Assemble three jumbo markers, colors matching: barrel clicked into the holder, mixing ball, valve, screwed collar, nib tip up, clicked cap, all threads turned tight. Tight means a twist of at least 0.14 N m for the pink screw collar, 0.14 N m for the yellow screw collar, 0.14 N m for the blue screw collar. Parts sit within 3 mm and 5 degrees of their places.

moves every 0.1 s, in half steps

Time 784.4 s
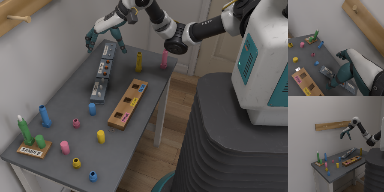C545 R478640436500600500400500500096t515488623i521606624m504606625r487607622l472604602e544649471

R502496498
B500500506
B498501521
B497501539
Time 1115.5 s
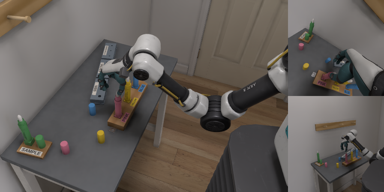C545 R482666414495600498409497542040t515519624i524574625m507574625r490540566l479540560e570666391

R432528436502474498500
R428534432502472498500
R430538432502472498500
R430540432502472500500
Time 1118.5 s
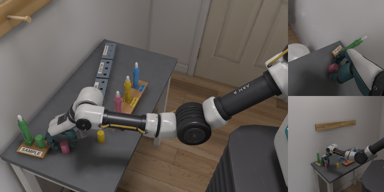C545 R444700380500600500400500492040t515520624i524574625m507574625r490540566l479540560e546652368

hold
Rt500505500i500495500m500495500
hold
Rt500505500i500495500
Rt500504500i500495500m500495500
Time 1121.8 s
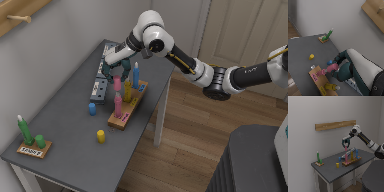C545 R488657419500600500400500492019t515529624i524563625m506563625r490542556l478542551e575656416

hold
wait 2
R502498498502500500500
R502502500
R502506498502500502500
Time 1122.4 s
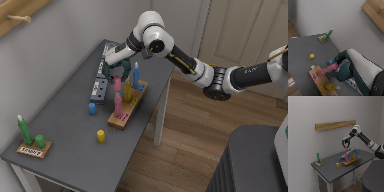C545 R488657419500600500400500492019t515529624i524563625m506563625r490542556l478542551e575656417

R502512498
R502518498
R502522498
R502522498
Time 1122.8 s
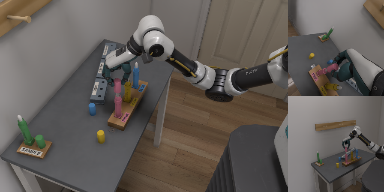C545 R488661419499600501400499492019t515529624i524563625m506563625r490542556l478542551e578658416

R502524498
R502524498
R502524498
R502522498
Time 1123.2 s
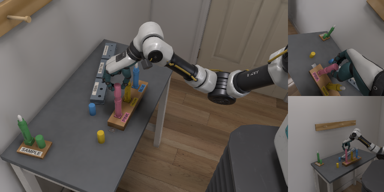C545 R488667419499600501400499492019t515529624i524563625m506563625r490542556l478542551e580660414

R502522498
R502516498
R502512498
hold
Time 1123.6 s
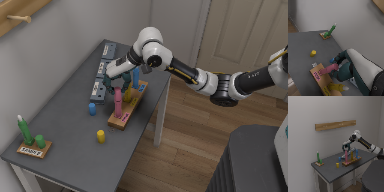C545 R488671419499600501400499492019t515529624i524563625m506563625r490542556l478542551e581661413

R502500498
hold
hold
Rt501504499i500497499m500498499
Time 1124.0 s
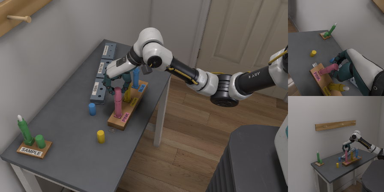C545 R488671419499600501400499492019t515529624i524563625m506563625r490542556l478542551e582661413

Rt500499500i500500501m500500501
Rt500498500i500502500m500502500
Rt500497500i500504500m500504500
hold
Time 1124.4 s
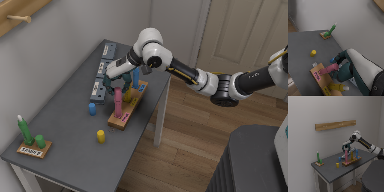C545 R488671419499600501400499492025t515526624i524566625m506565625r490542556l478542551e582661413

Rt500499500m500504500
Ri500501500r500498503l500499501
Ri500501500r500498506l501498505
R500490498r500499505l501498504
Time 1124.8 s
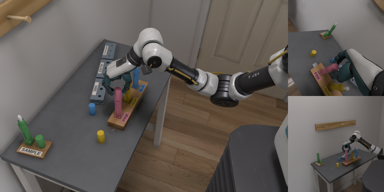C545 R488671419499600501400499492028t515525624i524568625m506568625r490540560l478540554e582661413

R502482496r500500503l501498504
R502472496500500498500r500500502l500499505
R502468496r500500502
R502468498r500500502
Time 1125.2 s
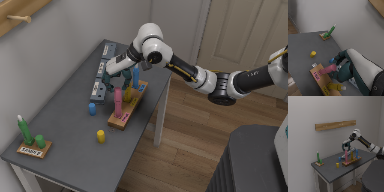C545 R488667419500600501400500492028t515525624i524568625m506568625r490540563l478538558e580660414

R502476498r500500502
R502484498r500500502
Rr500500502
hold
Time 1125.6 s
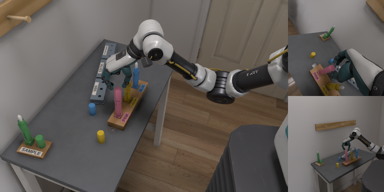C545 R488664419500600501400500492028t515525624i524568625m506568625r490540566l478539559e579659415

hold
Rt500504500i500495500m500495500
hold
Rt500504500i500495500
Rt500504500i500495500m500495500
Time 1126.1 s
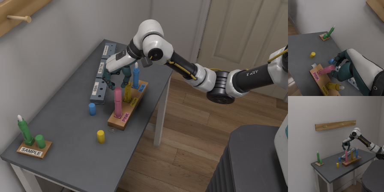C545 R488664419500600501400500492019t515529624i524563625m506564625r490540566l478539559e579659415

Ri500495500
Rt500503500i500495500m500495500
Rt500504500i500494500m500495500
Ri500494500m500495500
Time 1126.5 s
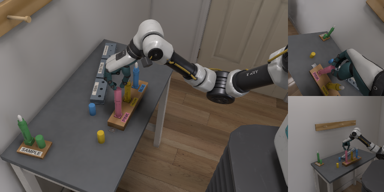C545 R488664419500600501400500492010t515533624i524558626m506558625r490540566l478539559e579659415

Rt500504500i500494500m500495500
Rt500504500i499495500m500495500
Rt500504500m500495500
Rt500504500
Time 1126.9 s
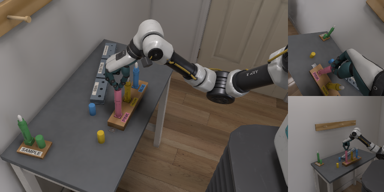C545 R488664419500600501400500492000t515538624i523551626m506551625r490540566l478539559e579659415

Rt500504500
R504500498t500504500
R504504498498500500500t500502499i500498499m500498499
R504506498t501507497i499496498m500496498r500500498l501501498
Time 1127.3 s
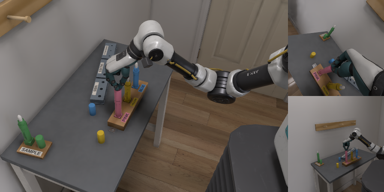C545 R488665419500600500400500492000t515540624i523550626m506550625r490540566l478539559e579659415

R502506498t501506498m500497498r500500497l501501497
R502504496t500504499i500498499m500498499r500500497
Rt500505499r500500497l500500498
Rt501509497i499495498m499496498r500500497l500500498
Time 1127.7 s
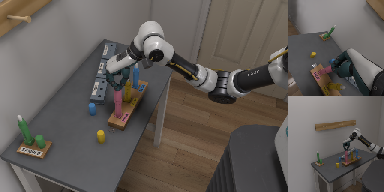C545 R488666419500600500400500492000t515541624i524550625m506550625r490540562l479540556e580659415

Rt501511496m499495497l500500498
Rr500500497l501501498
R502506498m500495498l501501498
R502510498t501509497r500501497l500501498
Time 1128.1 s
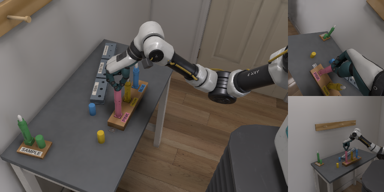C545 R488666419500600500400500492000t515543623i524549625m506549625r490541559l479540553e580659415

R502516498l500500498
R504524498l500501498
R504528498r499501499
R504532500l500501499
